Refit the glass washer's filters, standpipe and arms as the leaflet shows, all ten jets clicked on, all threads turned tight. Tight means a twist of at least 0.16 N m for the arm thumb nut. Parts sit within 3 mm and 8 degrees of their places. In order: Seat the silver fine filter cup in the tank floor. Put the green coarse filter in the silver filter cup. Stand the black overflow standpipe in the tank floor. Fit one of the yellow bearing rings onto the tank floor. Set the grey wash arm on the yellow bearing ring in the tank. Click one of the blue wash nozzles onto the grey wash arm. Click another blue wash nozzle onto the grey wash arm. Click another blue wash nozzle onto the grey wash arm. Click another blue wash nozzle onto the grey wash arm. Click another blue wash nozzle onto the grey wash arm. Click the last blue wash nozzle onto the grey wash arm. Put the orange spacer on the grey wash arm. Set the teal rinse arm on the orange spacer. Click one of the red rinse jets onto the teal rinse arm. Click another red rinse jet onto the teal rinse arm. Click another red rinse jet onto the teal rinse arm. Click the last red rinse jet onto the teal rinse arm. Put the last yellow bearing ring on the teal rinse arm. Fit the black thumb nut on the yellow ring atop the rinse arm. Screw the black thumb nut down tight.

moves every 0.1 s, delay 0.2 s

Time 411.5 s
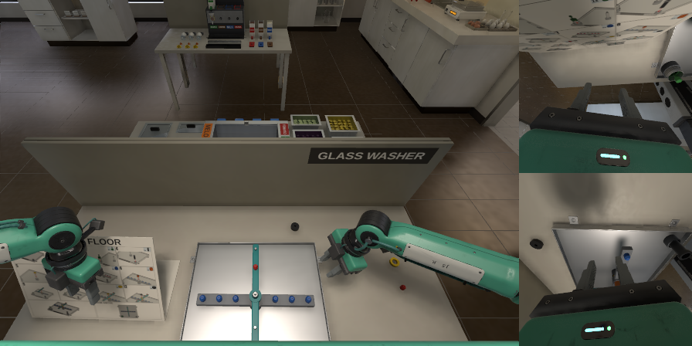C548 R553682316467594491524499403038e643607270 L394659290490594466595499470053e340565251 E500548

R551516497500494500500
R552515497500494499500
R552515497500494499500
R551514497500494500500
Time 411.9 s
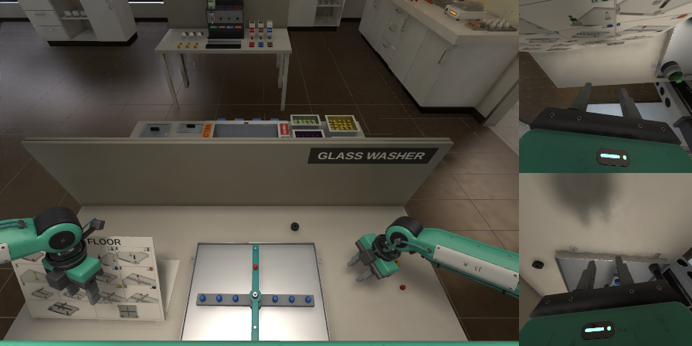C548 R576690315467594488533499405038e651598262 L394659290490594466595499470053e340565251 E500548

R552513496500494500500
R553511496501494500500
R552511497501494500500
R551511497500494499500
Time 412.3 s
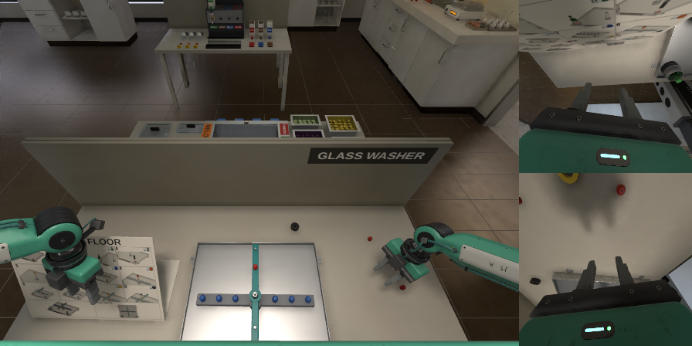C548 R602696314469594485542499409038e655591255 L394659290490594466595500470053e340565251 E500548

R548511497500495499500
R537510498500496500500
R524510498500497500500
R511506498
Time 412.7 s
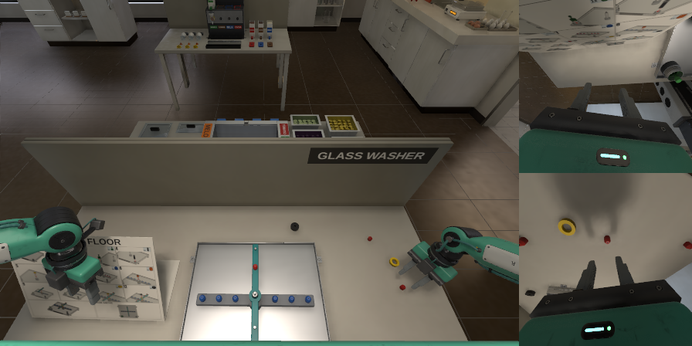C548 R621701314470594483548499412038e656590254 L394659290490594466595500470053e340565251 E500548

hold
hold
hold
hold
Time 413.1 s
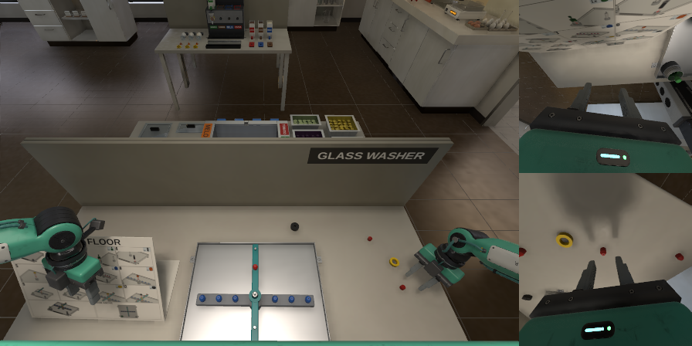C548 R625703313470594482550499413038e656591254 L394659290490594466595500470053e340565251 E500548

R499500500
R498500499
hold
hold
hold
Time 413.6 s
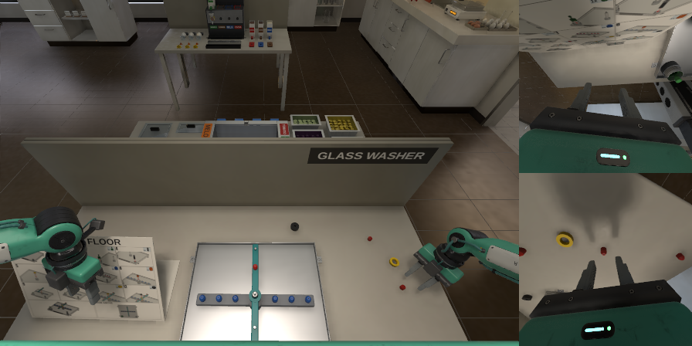C548 R625703313470594482550499413038e656591254 L394659290490594466595500470053e340565251 E500548

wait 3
R497507499
R495515499
R493521498500499500500
R493522497
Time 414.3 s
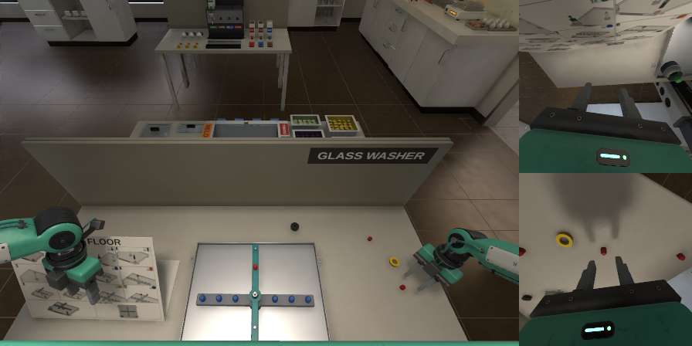C548 R624705313470594482550499413038e655592254 L394659290490594466595500470053e340565252 E500548

R493519496
R495515496
R497508497
hold
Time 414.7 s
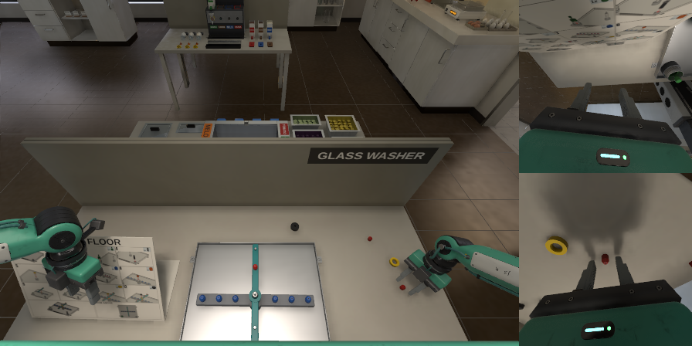C548 R621714312470594482551499414038e652599256 L394659290490594466595500470053e340565251 E500548

hold
R500499499500500500462
hold
hold
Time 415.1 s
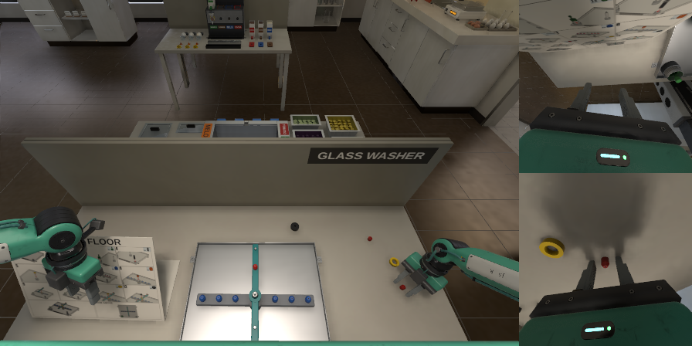C548 R620716312470594482551499414037e651600256 L394659290490594466595500470053e340565251 E500548

hold
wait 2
R500494499
R498488498
R486484496
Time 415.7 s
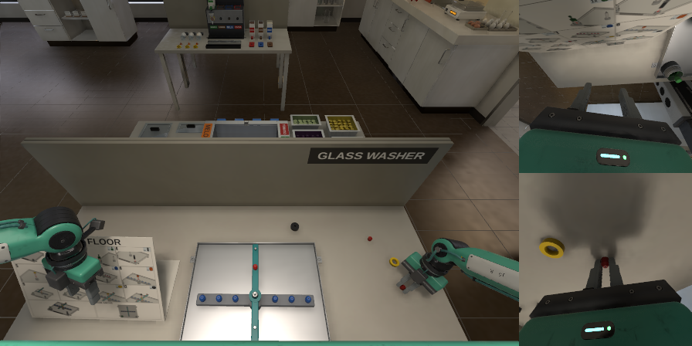C548 R621716312470594482551499414014e651600256 L394659290490594466595500470053e340565251 E500548

R473482492
R461480489
R453479487
R451478486
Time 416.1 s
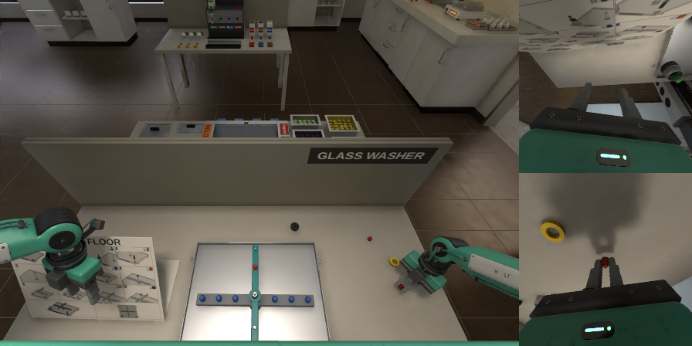C548 R614710310471594482551499414014e653596255 L394659290490594466595500470053e340565251 E500548

R450478486
R450479486
R450480486
R450481486e494509509
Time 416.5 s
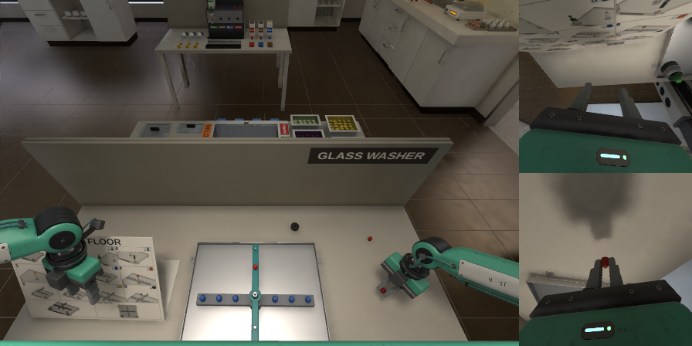C548 R594701305471594482551499414014e655594254 L394659290490594466595500470053e340565252 E500548

R450481487e492512511
R450481487e490515512
R450482485
R449483486
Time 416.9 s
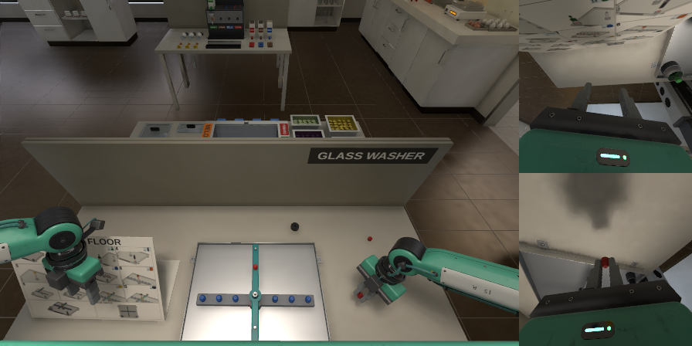C548 R571692299471594482551499414014e652598257 L394660290490594466595500470053e340565252 E500548

R449484486
R449485486
R449486486
R449488485
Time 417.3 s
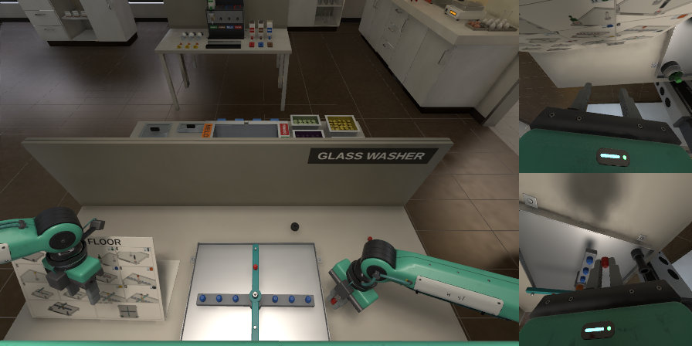C548 R549685293471594482551499414014e645608263 L394660290490594466595500470053e340565252 E500548

R449490485
R448492486
R448495486
R450501486
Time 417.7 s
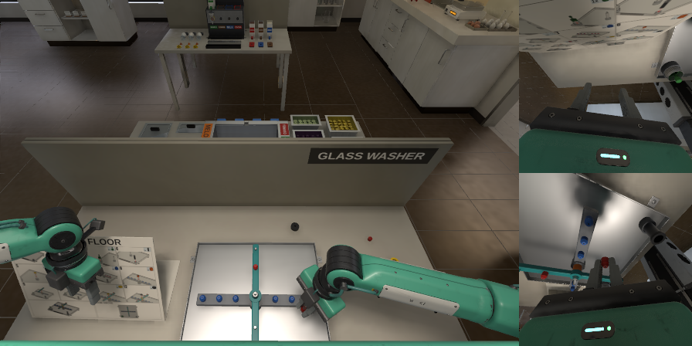C548 R526680287471594482551499414014e631622271 L394660290490594466595500470053e340565252 E500548

R454506487
R468511491
R482514494
R494509496
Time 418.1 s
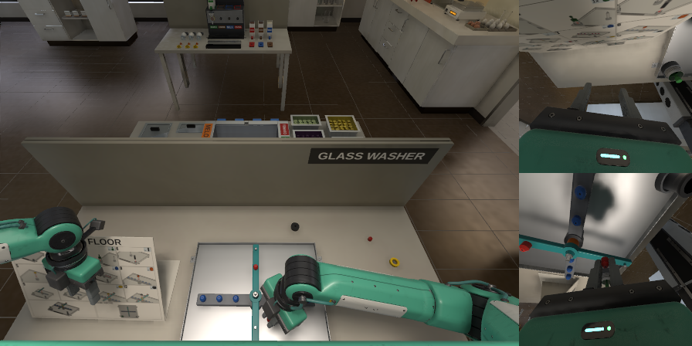C548 R504680281471594482551499414014e612635277 L394660290490594466595499470053e341565251 E500548

R500503498
hold
hold
hold
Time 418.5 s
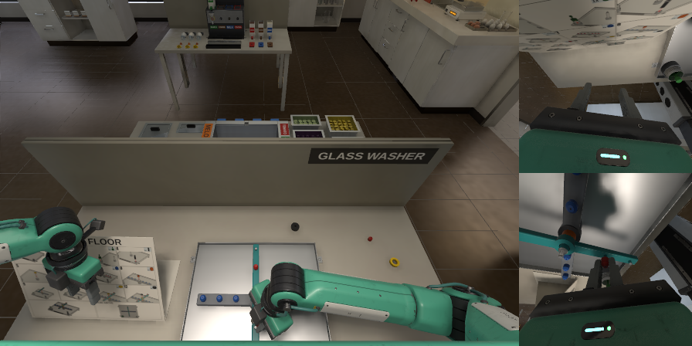C548 R499684280471594482551499414014e607638276 L394660290490594466595499470053e340565252 E500548

hold
R502499499
hold
hold
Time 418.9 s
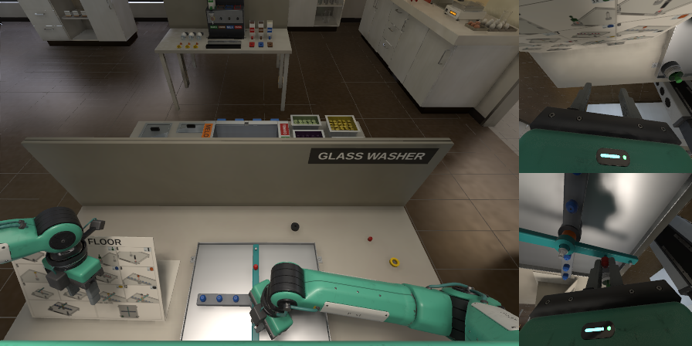C548 R499684280471594482551499414014e607638276 L394660290490594466595499470053e341565252 E500548

hold
hold
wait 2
R497501496
R493503494
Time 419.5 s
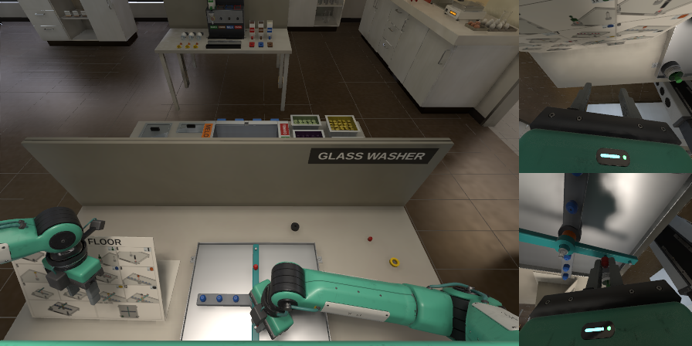C548 R499684280471594482551499414014e607638276 L394660290490594466595499470053e341565252 E500548

R495506495
R500509498
R501509499501500500500
R501507499503500500500
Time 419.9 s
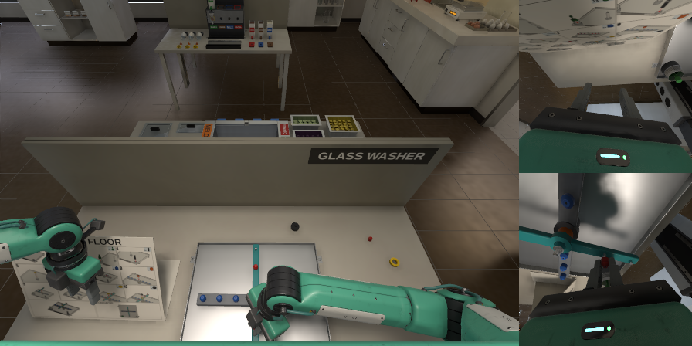C548 R497686278471594482551499414014e605639276 L394660290490594466595499470053e341565252 E500548

R501505499504500500500
R501505499506500500500
R501506498506500500500
R501509498506500500500
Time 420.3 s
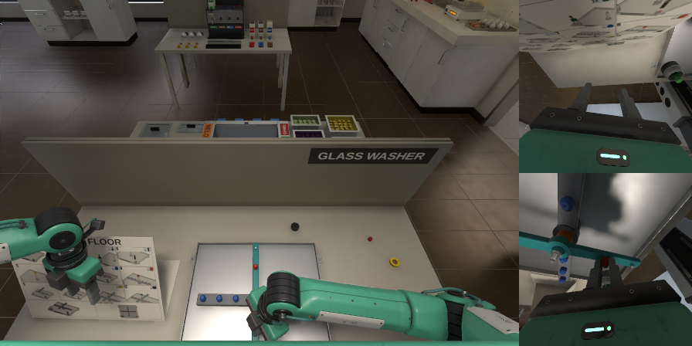C548 R497689278471595486551503414014e605640274 L394660290490594466595499470053e340565252 E500548

R501515498505500500500
R500520498504500500500
R501517498502500499500
R502514497
